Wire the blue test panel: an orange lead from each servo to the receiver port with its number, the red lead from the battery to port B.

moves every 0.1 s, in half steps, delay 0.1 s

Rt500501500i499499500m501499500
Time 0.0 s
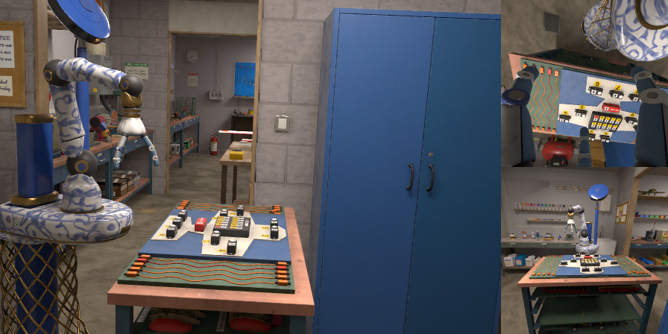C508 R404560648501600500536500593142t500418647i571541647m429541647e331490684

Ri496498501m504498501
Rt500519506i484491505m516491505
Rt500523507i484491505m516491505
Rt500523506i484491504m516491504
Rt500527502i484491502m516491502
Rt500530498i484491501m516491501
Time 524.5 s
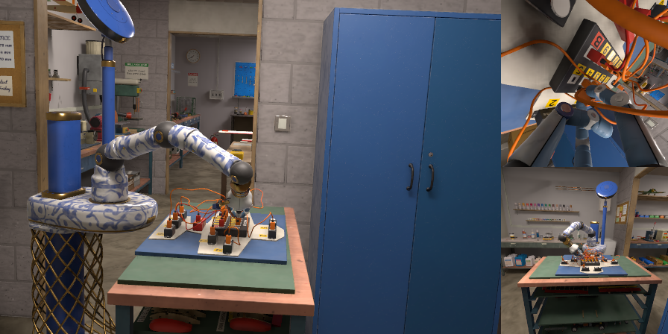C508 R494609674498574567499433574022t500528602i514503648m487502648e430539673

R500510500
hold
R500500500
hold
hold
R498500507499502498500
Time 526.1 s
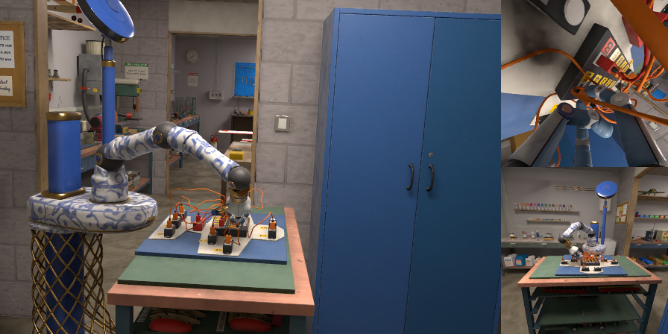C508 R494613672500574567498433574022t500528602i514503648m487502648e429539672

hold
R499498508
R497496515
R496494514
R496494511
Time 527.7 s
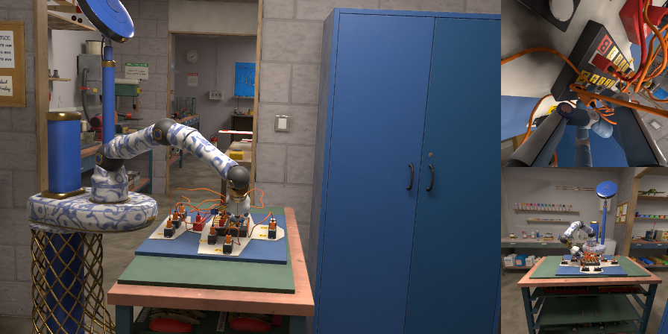C508 R493613675501575566499434575022t500528603i514503648m487502648e429537673

R502500483
R501498489
R500498500
R497498513
R498496517
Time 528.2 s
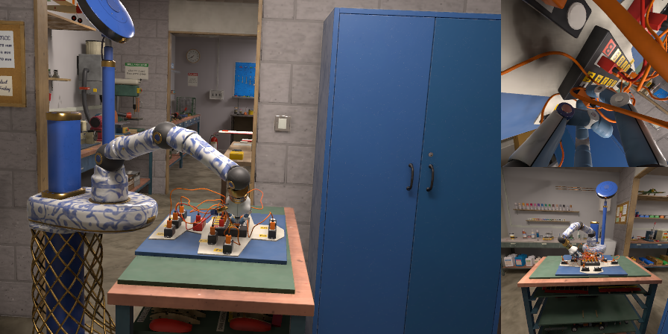C508 R494613672501575566500434575022t500528602i514503648m487502648e429539672

R500492513
hold
R500498503
hold
hold
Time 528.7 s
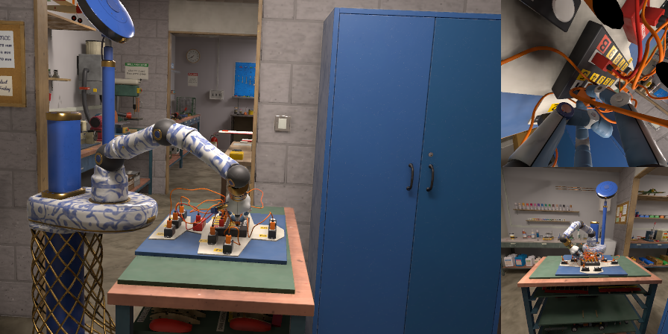C508 R494612674501575566500434575022t500528603i514503648m487502648e429537673

hold
R499502498
R497504500501498502500
R498508501
R500508500
R500510500
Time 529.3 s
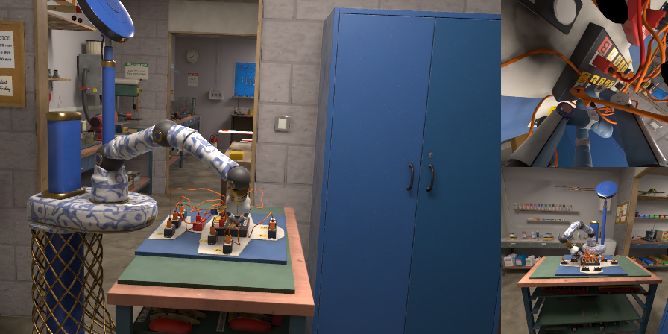C508 R493614674500574567499433574022t500528602i514503648m487502648e429538672

R500512500
R500516500
R499520498
R499524498
R500524500
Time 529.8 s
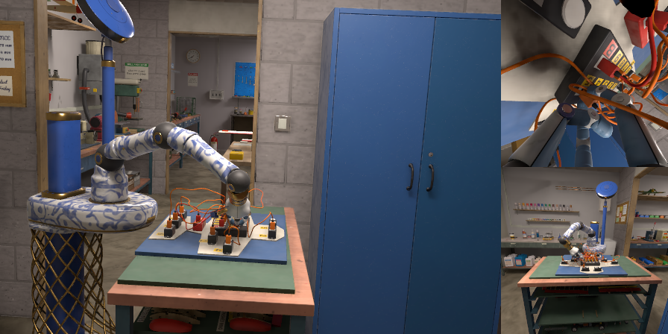C508 R493616674500574567499433574022t500528602i514505648m487503648e429540672

R500514500
hold
R498504501
R498498501t500500499
hold
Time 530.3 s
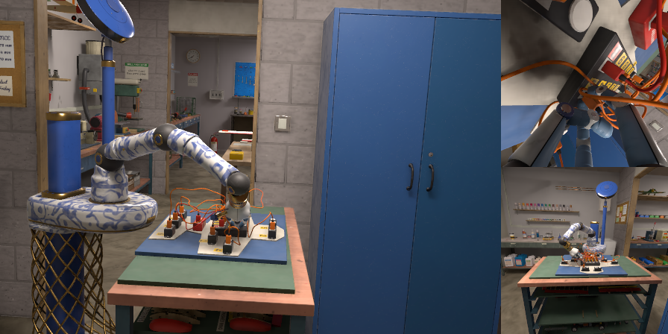C508 R493618674500574567499433574022t500528602i514505648m487504648e430541672

Rt500500501
R500500500t500500501
Rm515498494
R500498500i486497494
R500492500
R500486500
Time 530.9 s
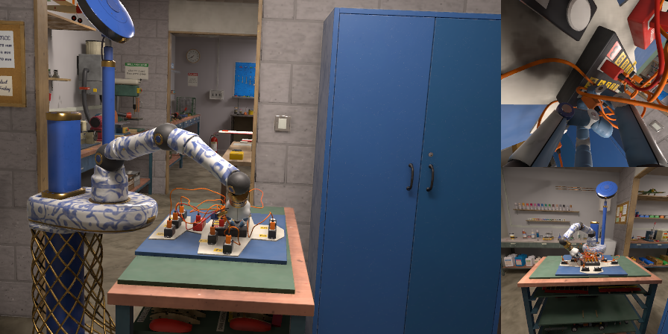C508 R493617674500575567499433575022t500528603i515504648m487503648e429540672

R498482501
R497482500
R500488500
hold
hold
